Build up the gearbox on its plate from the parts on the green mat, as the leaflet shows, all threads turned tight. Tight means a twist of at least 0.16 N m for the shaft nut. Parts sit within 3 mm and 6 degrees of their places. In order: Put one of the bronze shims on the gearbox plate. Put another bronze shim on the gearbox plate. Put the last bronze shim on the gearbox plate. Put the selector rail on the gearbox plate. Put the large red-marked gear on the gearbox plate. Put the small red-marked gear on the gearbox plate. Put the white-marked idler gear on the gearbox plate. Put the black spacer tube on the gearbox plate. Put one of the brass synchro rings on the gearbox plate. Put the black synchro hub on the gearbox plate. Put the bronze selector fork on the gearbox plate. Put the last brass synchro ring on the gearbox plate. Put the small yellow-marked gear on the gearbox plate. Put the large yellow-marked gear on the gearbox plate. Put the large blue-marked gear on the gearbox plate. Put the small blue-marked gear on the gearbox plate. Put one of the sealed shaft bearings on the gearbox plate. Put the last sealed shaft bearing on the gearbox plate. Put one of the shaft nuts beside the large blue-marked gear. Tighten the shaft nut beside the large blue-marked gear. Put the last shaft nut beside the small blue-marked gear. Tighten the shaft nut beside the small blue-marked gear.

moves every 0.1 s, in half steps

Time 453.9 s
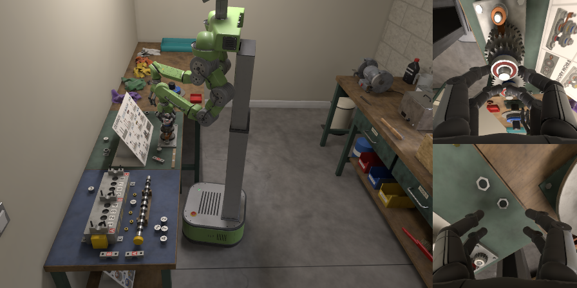C535 R405779758500600500560500580071t519457646i518543647m482543647r482458647e478716733 L432767682504594533401500512041t519528646i518471646m482490641r482510641e495723624

hold
L501502499t500493498i500510498
Lt500499500i500500501
Lt500501500i500499500m500499500r500501500
Lt500502500i500499500m500498500r500502500
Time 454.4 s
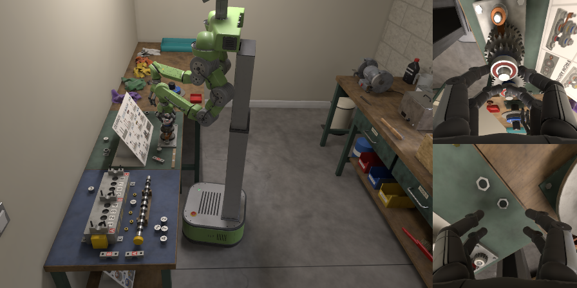C535 R405779758500600500560500580071t519457646i518543647m482543647r482458647e478716733 L432767682504594533401500512044t519529646i518469647m482489641r482511641e495723624

Lt500502500i500499499m500497500r500503500
Lt500503500i500498500m500496501r500504501
Lt500507500i500493500m500484503r500516503
Lt500506500m500482504r500519504
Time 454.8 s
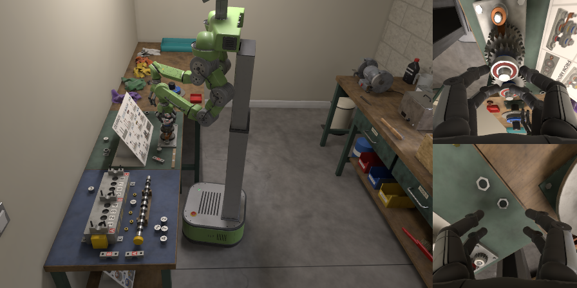C535 R405779758500600500560500580071t519457646i518543647m482543647r482458647e478716733 L432767682504594533401500512053t519534646i518465646m482480643r482520643e495723624

Lt500503500i500497500m500483504r500517504
Li500501500m500489503r500511503
L503496500
L503488500m500497501r500503501
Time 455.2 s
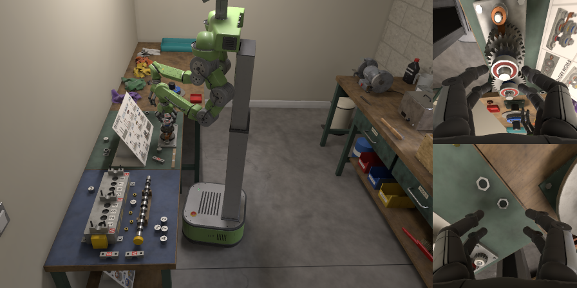C535 R405779758500600500560500580071t519457646i518543647m482543647r482458647e478716733 L432767682504594533401500512056t519536646i518464646m482466646r482534647e495723624

L501480499m500498500
L501478499
L501482499r500501500
hold
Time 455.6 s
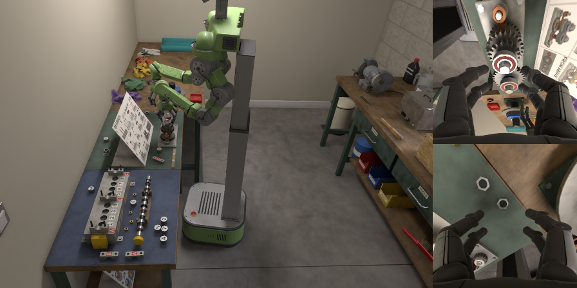C535 R405779758500600500560500580071t519457646i518543647m482543647r482458647e478716733 L432763682504594533401500512055t519536646i518464646m482465646r482535647e494722624

hold
hold
Rt500506500i500494500m500494500r500506500 L495478494500506500500
R503502500500498500500t500511500i500489500m500489500r500511500 L485460487501512501500
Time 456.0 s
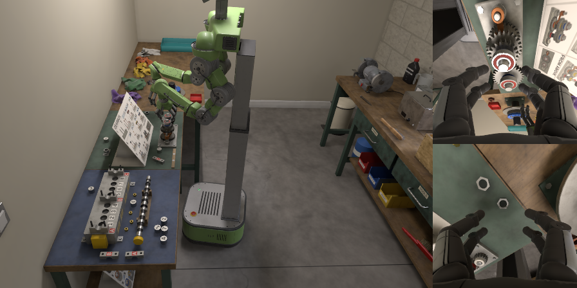C535 R405779758500600500560500580065t519460647i518541647m482540647r482460647e478716733 L431760682505594533401500515055t519536646i518464646m482465646r482535647e493721625

R503514500500488500500t500512500i500488500m500488500r500511500 L467460473503522500500
R503532500500474500500t500507499i500489498m500489498r500511498 L454474458504532499500
R503552500500458500500t500501500i500499500m500499500r500501500 L445484445504538499500
R506564500499448501500t500503499i500496499m500495499r500505499 L441492432503538500500
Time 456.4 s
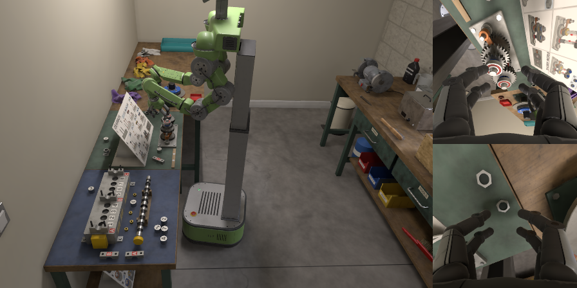C535 R406788758501600500539500592047t519468646i518531646m482530646r482470646e478717733 L420755672514593534407500538055t519536646i518464646m482465646r482535647e485716629

R506562500499452501500t500514497i500481496m500481496r500519496 L443500417500536500500
R507554499500462503500t500501501i500499501m500500501r500500501 L449504406499534501500
R504540499501478501500t500497501 L457506399499528501500
R504530499 L464506395499520501500
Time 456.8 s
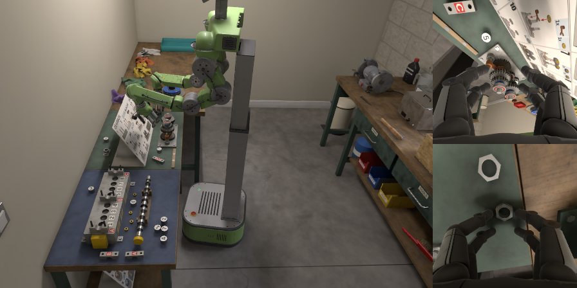C535 R406799759500600500516500599040t519471646i518527647m482527647r482473647e478720733 L409756652521593531418500557055t519536646i518464646m482465646r482535647e474708629

R501514499 L473508390
R503504500i500502500m500502500r500498500 L483512389
L496512388500494500500
L504512386500486500500
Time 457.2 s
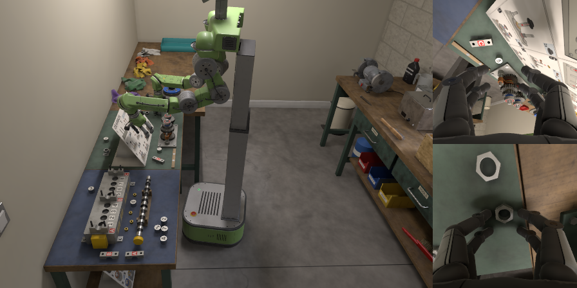C535 R406800759500600500517500599044t519470646i518530647m482530647r482470647e477721734 L406758628521592532417499556055t519536646i518464646m482465646r482535647e468704624

L513512386501480499500
L520512388503476497500
L524512389503472497500
L524510395501472499500
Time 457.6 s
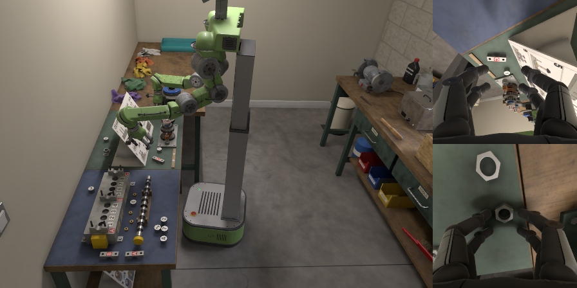C535 R406800759500600500517500599045t519470646i518530647m482530647r482470647e478721733 L409760604516591539408499540055t519536646i518464646m482465646r482535647e467703617

L520508412501480499500
L514504436499488499500
L507502466499494499500
hold
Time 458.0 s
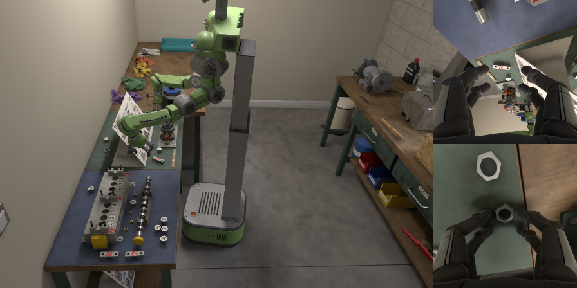C535 R406800758500600500517500599045t519470646i518530647m482530647r482470647e477721734 L411761592513590541405500532055t519536646i518464646m482465646r482535647e466702611

hold
L503498503
Rt500502500i500497500m500497500r500503500 L503498500499500501500
Rt500508500i500491500m500491500r500509500
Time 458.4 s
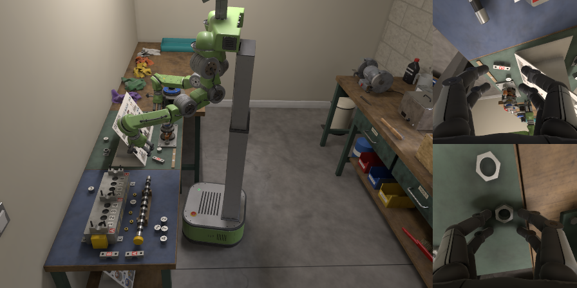C535 R406800759500600500517500599043t519471646i518529647m482529647r482471647e477721734 L411761592513591540405500532055t519536646i518464646m482465646r482535647e466702611

Rt500512500i500488500m500487500r500513500
Rt500512500i500487500m500487500r500513500
Rt500512500i500488500m500488500r500512500
Rt500505498i500490497m500492497r500508497
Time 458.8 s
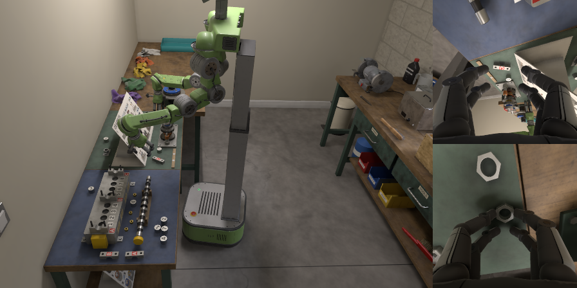C535 R406800759500600500517500599025t519480648i518522648m482515647r482485647e477721733 L411761592513591540405500532055t519536646i518464646m482465646r482535647e466702611

Rt500517492i500472486m500477488r500523488
Rt500528483i500457472m500466476r500534476
Rt500532482i500456471m500468477r500532477
Rt500535481i500455471m500470479r500530479
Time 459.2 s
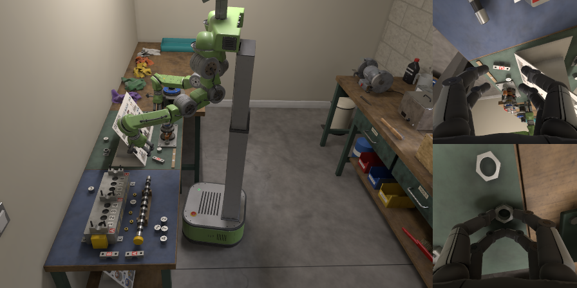C535 R406800759500600500517500599023t519480646i518519646m482505641r482495641e477721734 L411761592513591540405500532055t519536646i518464646m482465646r482535647e466702611

Rm500471481r500529481
R501496499
R501492499m500471480r500529480
R501486501
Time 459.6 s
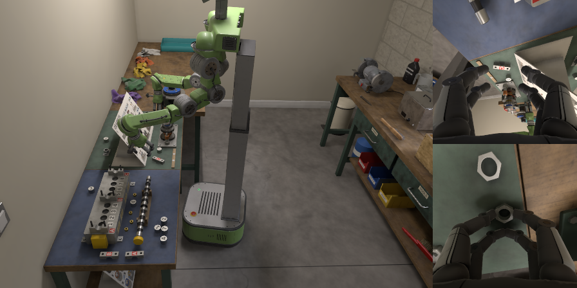C535 R406799758500600500517500599023t519480646i518519646m482505641r482495641e478721733 L411761592513591540405500532055t519536646i518464646m482465646r482535647e466702611

R501484501
R501488501
hold
hold
hold
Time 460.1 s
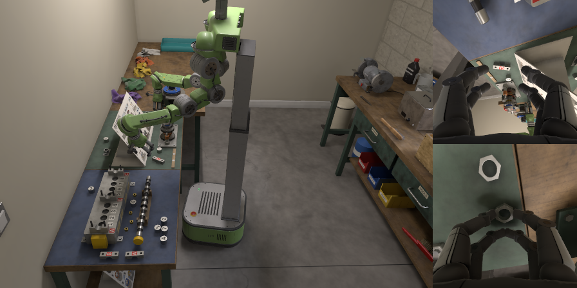C535 R406797759500600500517500599023t519480646i518519646m482505641r482495641e478720733 L411761592513591540405500532055t519536646i518464646m482465646r482535647e466702611

R502492490
R505482479
R509468465
R511454455499502499500
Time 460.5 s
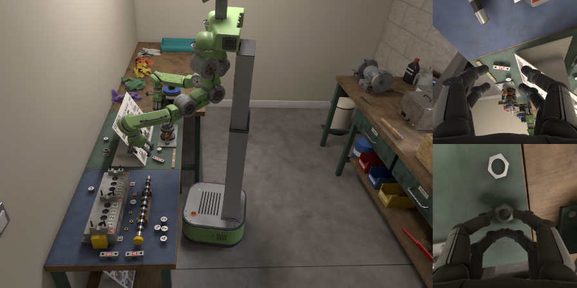C535 R407794754500600500517500599023t519480646i518519646m482505641r482495641e480720732 L411761592513591540405500532055t519536646i518464646m482465646r482535647e466702611

R514440441499504499500
R519428434499504499500
R523420430499504499500
R529418428499504499500
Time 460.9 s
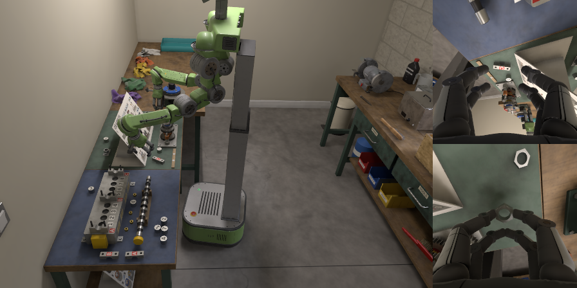C535 R410779741500600500520500598023t519480646i518519646m482505641r482495641e486716728 L411761592513591540405500532055t519536646i518464646m482465646r482535647e466702611

R536422427
R540426426
R543432423499498499500
R548438419499496499500
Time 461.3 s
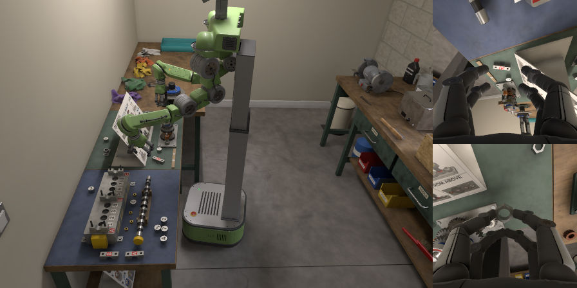C535 R418763724500600500520500598023t519480646i518519646m482505641r482495641e494711725 L411761592513591540405500532055t519536646i518464646m482465646r482535647e466702611

R552444415499494499500
R554452413499492499500
R555466412499492499500
R555482415499492501500
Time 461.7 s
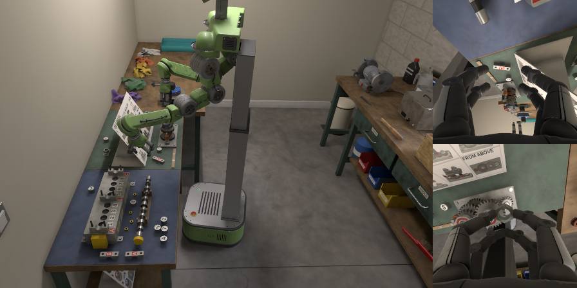C535 R429753705500600500515500599023t519480646i518519646m482505641r482495641e501708726 L411761592513591540405500532055t519536646i518464646m482465646r482535647e466702611

R543510437499494501500
R527530465499496499500
R512524484
R504508496
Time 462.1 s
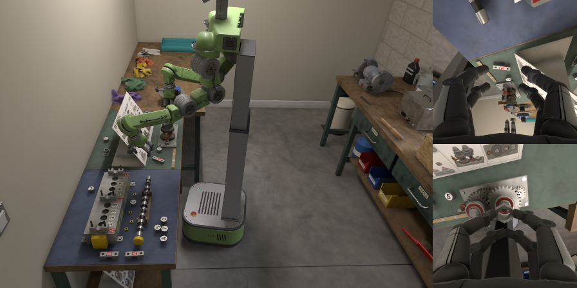C535 R435756696500600500512500599023t519480646i518519646m482505641r482495641e503710727 L411761592513591540405500532055t519536646i518464646m482465646r482535647e466702611

hold
hold
R503514503
R503528503
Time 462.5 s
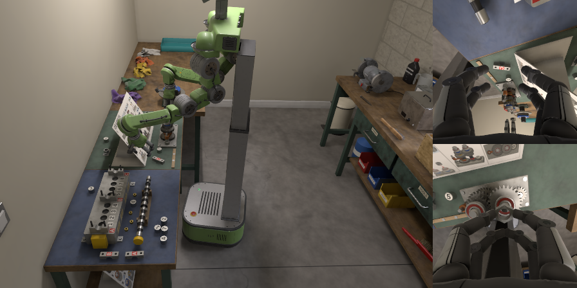C535 R435758696500600500512500599023t519480646i518519646m482505641r482495641e504711727 L411761592513591540405500532055t519536646i518464646m482465646r482535647e466702611

R503526503
R503518503
R501516501
R501514501499504501500
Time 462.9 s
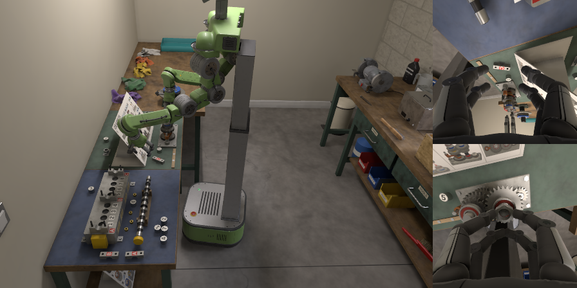C535 R435763696500600500512500599023t519480646i518519646m482505641r482495641e504713727 L411761592513591540405500532055t519536646i518464646m482465646r482535647e466702611

R501506499499524501500
R500500494500548500500i501455472
R496500490500578500500
R492500488500602500500
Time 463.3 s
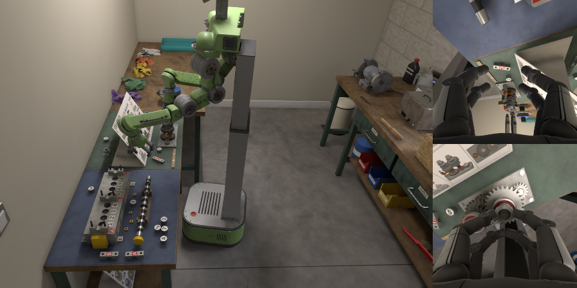C535 R435763694500600499545501589023t519480646i518519646m482505641r482495641e503716727 L411761592513591540405499532055t519536646i518464646m482465646r482535647e466702611

R491500490500614500500
R488500492500616500500
R485502495500616500500
R485500498500614500500
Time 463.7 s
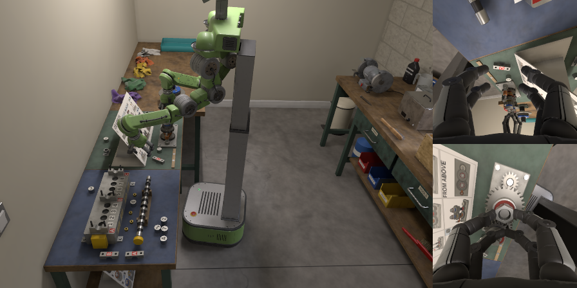C535 R432764692499600500597501525023t519480646i518519646m482505641r482495641e499720725 L411761592513591540405500532055t519536646i518464646m482465646r482535647e466702611

R484500503500614500500
R484500506500616500500
R487500509500616500500
R488500514500614500500e489506497 L503498503
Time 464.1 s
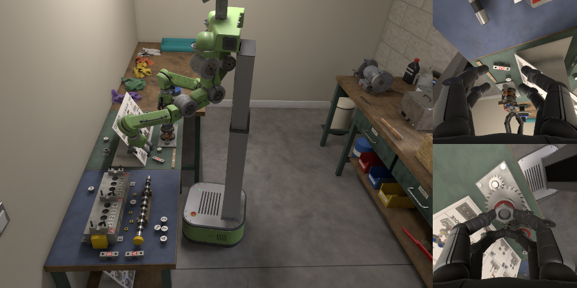C535 R428764693500600501582500443023t519480646i518519646m482505641r482495641e495724723 L411761592513591540405500532055t519536646i518464646m482465646r482535647e466702611

R491500517500614500500e494500500
R495500518500616500500e497498500
R498500518500614500500t499534482i501454472e501498501
R502502520500614500500i501454472e506500503
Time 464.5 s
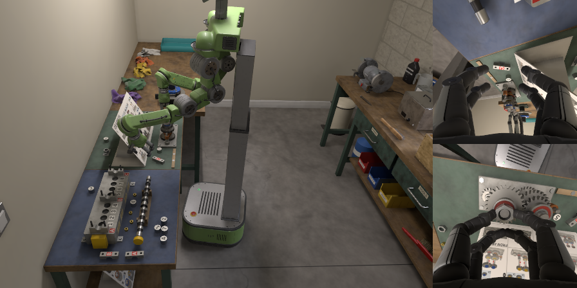C535 R426764696501600500511500401023t519481646i518519646m482505641r482495641e494723723 L411761592513591540405500532055t519536646i518464646m482465646r482535647e466702611

R506500519500614500500i501454472e507500505
R508500517500614500500i501454471e510502505
R512502516500616500500e513502505
R515502513501616501500e515500505
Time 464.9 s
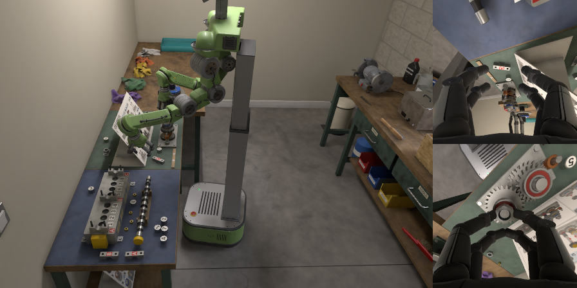C535 R427764699501600500432500426023t518481646i518520647m482505641r482495641e496724724 L411761592513591540405500532055t519536646i518464646m482465646r482535647e466702611

R515500511501614501500e515500505
R518500508500610500500e515500505
R515502505500592500500e513502505
R511502503500566500500e507504502
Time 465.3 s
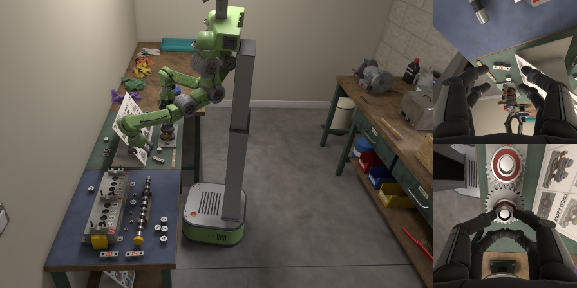C535 R430764701500600500400500496023t518481646i518519647m482505641r482495641e500724725 L411761592513591540405500532055t519536646i518464646m482465646r482535647e466702611

R507500502500536500500e503504500
hold
hold
Rt501526488i500463481m500477486r500523486
Rt500509497i500486496m500491496r500509496
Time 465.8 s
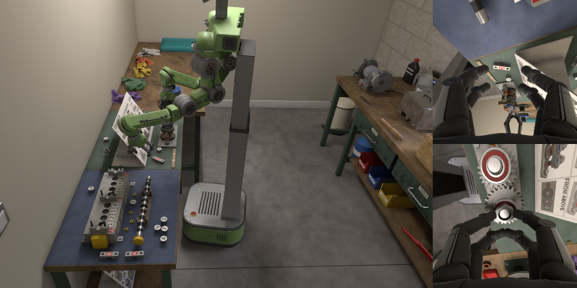C535 R431764701500600500401500511023t518481646i518519647m482505641r482495641e500724725 L411761592513591540405500532055t519536646i518464646m482465646r482535647e466702611

Rt500499500i500500501m500500501r500500501
Ri500501500m500501500r500499500
Rt500499499i500502499m500501499r500499499
Rt500499500i500502499m500501499r500499499
Rt500495500i500505500m500508501r500492501
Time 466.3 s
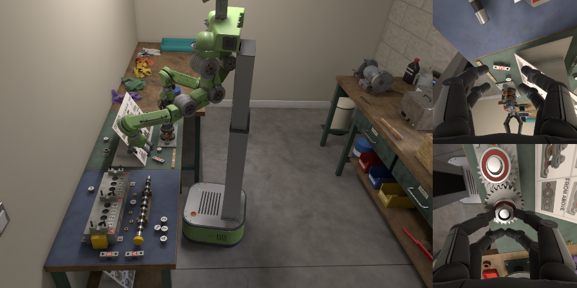C535 R431764701500600500401500511029t518477646i518522647m482507642r482493642e500724725 L411761592513591540405500532055t519536646i518464646m482465646r482535647e466702611

Rt500492500i500505500m500515503r500485503
Rt500494500m500516504r500484504
Rt500499500m500512503r500488503
R501500501500498500500m500507502r500493502
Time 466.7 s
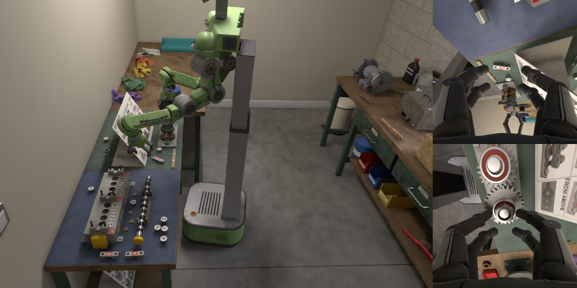C535 R431764701500600500401500511040t518471646i518527647m482523646r482477646e500724725 L411761592513591540405500532055t519536646i518464646m482465646r482535647e466702611

R499500501500478500500t501502500m500504501r500496501
R496498501500454500500
R492498500500426500500
R489498497500404500500
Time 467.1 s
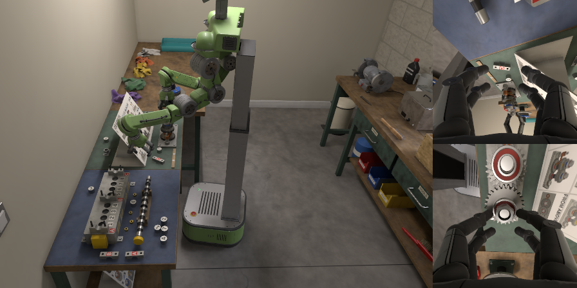C535 R430764701501600500402501479039t519473646i518527647m482526646r482474646e499723725 L411761592513591540405500532055t519536646i518464646m482465646r482535647e466702611

R489498494500394500500
R489498491500390500500
R491498490499390501500
R494498487499392501500
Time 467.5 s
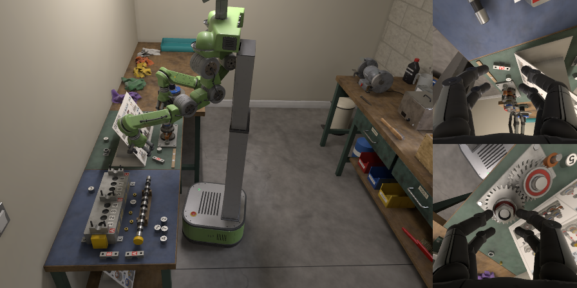C535 R427764699501600500448501415039t519473646i518527647m482526646r482474646e497719724 L411761592513591540405500532055t519536646i518464646m482465646r482535647e466702611

R498500486500392500500
R502500485500392500500
R505498485500392500500
R506498486500392500500
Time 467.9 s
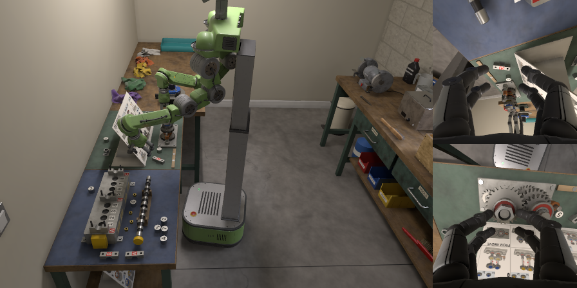C535 R426764695500600501525501403039t519473646i518527647m482526646r482474646e496716724 L411761592513591540405500532055t519536646i518464646m482465646r482535647e466702611

R511498488499392501500e508480503
R513498491499392501500
R516500491500392500500
R517500495500392500500
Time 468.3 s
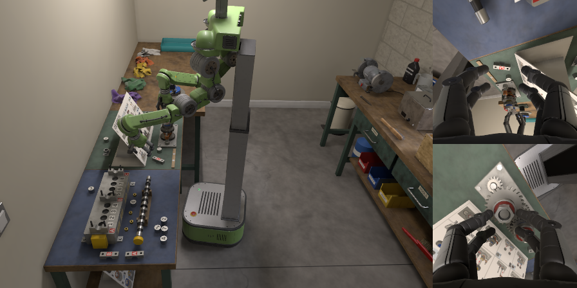C535 R429764693500600501588500452039t519473646i518527647m482526646r482474646e498712724 L411761592513591540405500532055t519536646i518464646m482465646r482535647e466702611

R517498498500392500500
R518498499500392500500
R517498504500392500500e515494508
R517498509500392500500e515502508
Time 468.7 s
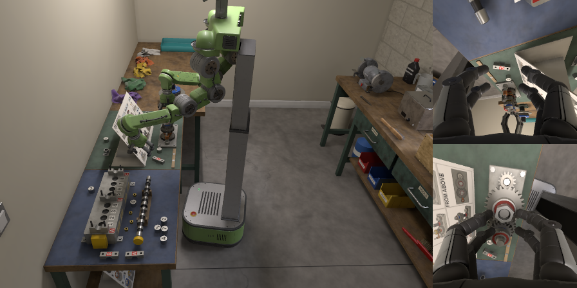C535 R432763692500600500595500530039t519473646i518527647m482526646r482474646e501710726 L411761592513591540405500532055t519536646i518464646m482465646r482535647e466702611

R516500512500392500500e515504508
R514500512500392500500e514502506
R512500513500392500500e513500505
R509498516500392500500e511498503
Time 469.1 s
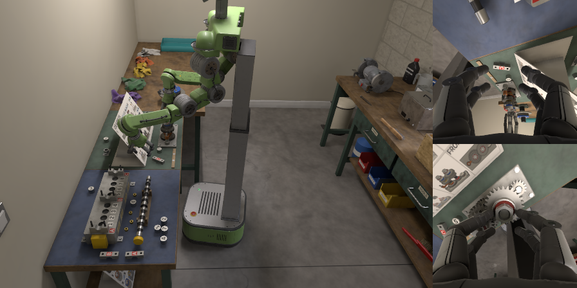C535 R435764695500600500544500590039t519473646i518527647m482526646r482474646e504710727 L411761592513591540405500532055t519536646i518464646m482465646r482535647e466702611

R505498517500390500500e508500503
R502498517500394500500e504504502
R499498514500414500500e503502500
R499498511500438500500
